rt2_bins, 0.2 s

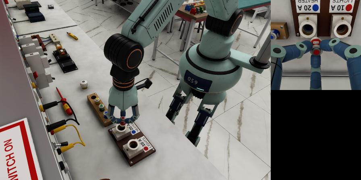R 567 -62 131, 0 -1 -100, 74 67 -1, 15, tips 0 -15 145, 14 7 146, -14 8 146. Base. Camera 856 199 607, -60 -45 -67, -64 77 5

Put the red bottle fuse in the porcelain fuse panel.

0 135 156 126 128 128 128 254 128 128 128 128 128 128 128 128 128 128 128 128
